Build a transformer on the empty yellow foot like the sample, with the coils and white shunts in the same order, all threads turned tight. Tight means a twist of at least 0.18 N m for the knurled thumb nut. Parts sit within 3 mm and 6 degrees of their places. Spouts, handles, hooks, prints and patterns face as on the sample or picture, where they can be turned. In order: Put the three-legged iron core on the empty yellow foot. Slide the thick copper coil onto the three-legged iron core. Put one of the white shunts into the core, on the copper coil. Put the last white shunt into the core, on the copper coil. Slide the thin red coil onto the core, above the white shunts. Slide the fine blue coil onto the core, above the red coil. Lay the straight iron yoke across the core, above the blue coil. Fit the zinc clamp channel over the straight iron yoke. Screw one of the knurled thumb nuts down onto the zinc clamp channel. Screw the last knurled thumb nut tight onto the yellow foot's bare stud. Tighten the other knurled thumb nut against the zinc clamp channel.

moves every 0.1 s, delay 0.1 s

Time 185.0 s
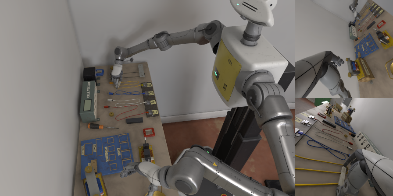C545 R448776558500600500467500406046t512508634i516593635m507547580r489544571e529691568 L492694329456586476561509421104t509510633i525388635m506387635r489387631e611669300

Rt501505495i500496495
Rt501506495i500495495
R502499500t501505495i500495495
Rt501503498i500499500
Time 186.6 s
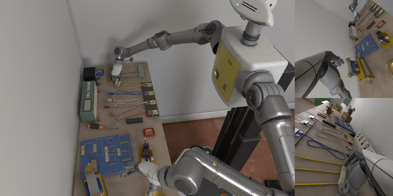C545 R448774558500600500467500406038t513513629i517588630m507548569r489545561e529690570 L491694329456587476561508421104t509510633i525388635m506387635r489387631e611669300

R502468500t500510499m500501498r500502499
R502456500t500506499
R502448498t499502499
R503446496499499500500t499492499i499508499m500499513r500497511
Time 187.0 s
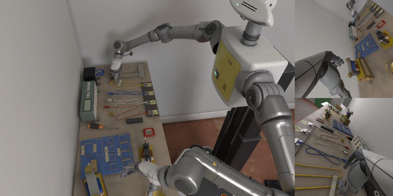C545 R448757558500600501467501406024t515523627i517578629m507548567r489547560e533679580 L492694329456587476561508421104t509510633i525388635m506387635r489387631e611669300

R502465496499498500500t500495496i499505495
R501487498t500498495i499503495
Rt501502496i500498496
R501499500500500500500t500501499i500500501
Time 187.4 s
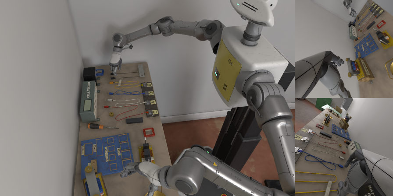C545 R449748557500600500469500405030t514519623i516582624m507547580r489544571e534674583 L492694329456587476561508421104t509510633i525388635m506387635r489387631e610669300

Rt499494506i500506506
R502499500t498491509i500507508
Rt497490509i500507508
Ri500506505
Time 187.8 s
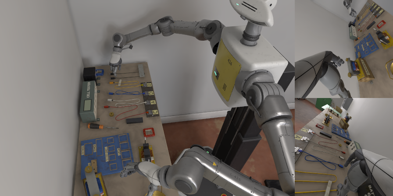C545 R449748557500600500469500405042t512510631i516590632m507547580r489544571e534674583 L492694329456586476561508421104t509510633i525388635m506387635r489387631e611669300

Rt499494502i500504503
Rt499497501
Rt500500501
Rt500502500
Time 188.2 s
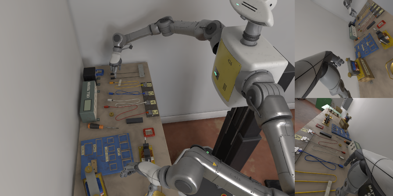C545 R449748557500600500469500405049t511506634i516594635m507547580r489544571e534674583 L491694329456587476561508421104t509510633i525388635m506387635r489387631e611669300

hold
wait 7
R502505503500499500500
R502512507500497500500
R503524511500494500500
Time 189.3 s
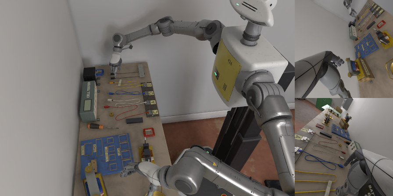C545 R449750558500600500470500405047t512508634i516594635m507547580r489544571e534675582 L492694329456586476561508421104t509510633i525388635m506387635r489387631e611669300

R504533514500493500500
R504533512500494500500
R503525507
R502514503501498500500
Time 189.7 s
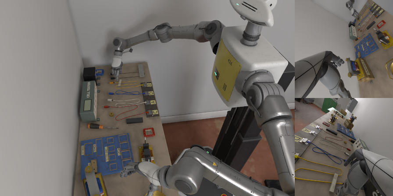C545 R450763563500600499478499402047t512508634i516594635m507547580r489544571e529684573 L491694329456587476561508421104t509510633i525388635m506387635r489387631e611669300

R502506501
hold
hold
hold
